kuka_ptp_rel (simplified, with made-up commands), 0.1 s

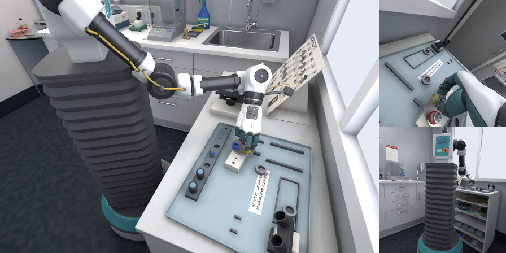R joints 34 3 57 -32 -105 108, 491 -364 896, 0 1 -100, -42 -91 0, 16, tips 15 29 124, 24 59 125, 6 63 126, -10 42 56, -22 41 51. Torso joints 449. Base. Camera 224 -801 1382, 11 76 -65, 99 -16 -3

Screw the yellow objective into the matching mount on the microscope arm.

PTP_REL {A1 -4.04, A2 0.52, A3 6.17, A4 0.72, A5 5.26, A6 -10.88}
GRIP(23.1)
